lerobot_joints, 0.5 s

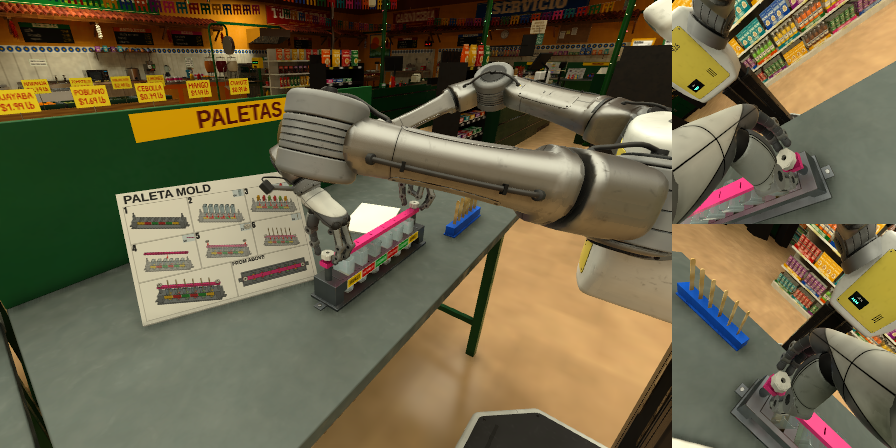R joints 101 37 -113 70 -42 96 27, 573 -115 936, 0 1 -100, -98 -19 0, 41, tips 14 22 134, 26 79 135, 7 79 135, -11 44 65. L joints 92 59 -92 91 132 -98 -125, 571 275 935, 0 1 -100, 99 14 0, 40, tips 14 -22 134, 26 -78 135, 7 -78 135, -11 -45 64. Torso joints 662. Base. Camera 123 742 1328, 60 -67 -44, -75 -67 -1
{"right_j1.pos": 100.7, "right_j2.pos": 37.0, "right_j3.pos": -113.3, "right_j4.pos": 69.9, "right_j5.pos": -42.1, "right_j6.pos": 95.7, "right_j7.pos": 26.9, "right_grip.pos": 39, "right_thumb_x.pos": 13.9, "right_thumb_y.pos": 22.0, "right_thumb_z.pos": 134.3, "right_index_x.pos": 26.2, "right_index_y.pos": 78.7, "right_index_z.pos": 135.5, "right_middle_x.pos": 6.8, "right_middle_y.pos": 79.0, "right_middle_z.pos": 135.0, "right_ring_x.pos": -10.6, "right_ring_y.pos": 44.4, "right_ring_z.pos": 65.1, "left_j1.pos": 91.7, "left_j2.pos": 58.5, "left_j3.pos": -91.9, "left_j4.pos": 91.3, "left_j5.pos": 132.4, "left_j6.pos": -97.7, "left_j7.pos": -125.0, "left_grip.pos": 38, "left_thumb_x.pos": 13.8, "left_thumb_y.pos": -21.7, "left_thumb_z.pos": 134.1, "left_index_x.pos": 25.5, "left_index_y.pos": -77.5, "left_index_z.pos": 135.2, "left_middle_x.pos": 7.0, "left_middle_y.pos": -78.0, "left_middle_z.pos": 134.8, "left_ring_x.pos": -10.7, "left_ring_y.pos": -44.7, "left_ring_z.pos": 64.2, "t1.pos": 661.6, "forward.pos": 0.0, "left.pos": 0.0, "turn_left.pos": 0.0}

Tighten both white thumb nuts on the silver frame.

{"right_j1.pos": 108.9, "right_j2.pos": 32.8, "right_j3.pos": -113.2, "right_j4.pos": 83.5, "right_j5.pos": -71.9, "right_j6.pos": 95.4, "right_j7.pos": -16.6, "right_grip.pos": 40, "right_thumb_x.pos": 13.6, "right_thumb_y.pos": 21.7, "right_thumb_z.pos": 134.3, "right_index_x.pos": 26.2, "right_index_y.pos": 79.9, "right_index_z.pos": 135.5, "right_middle_x.pos": 6.8, "right_middle_y.pos": 80.4, "right_middle_z.pos": 135.0, "right_ring_x.pos": -10.6, "right_ring_y.pos": 43.4, "right_ring_z.pos": 71.0, "left_j1.pos": 93.5, "left_j2.pos": 73.8, "left_j3.pos": -97.5, "left_j4.pos": 101.8, "left_j5.pos": 140.9, "left_j6.pos": -60.7, "left_j7.pos": -78.7, "left_grip.pos": 40, "left_thumb_x.pos": 14.2, "left_thumb_y.pos": -21.7, "left_thumb_z.pos": 134.1, "left_index_x.pos": 25.5, "left_index_y.pos": -79.5, "left_index_z.pos": 135.1, "left_middle_x.pos": 7.0, "left_middle_y.pos": -79.5, "left_middle_z.pos": 134.8, "left_ring_x.pos": -10.7, "left_ring_y.pos": -43.7, "left_ring_z.pos": 70.2, "t1.pos": 661.0, "forward.pos": 0.0, "left.pos": -0.1, "turn_left.pos": 0.0}
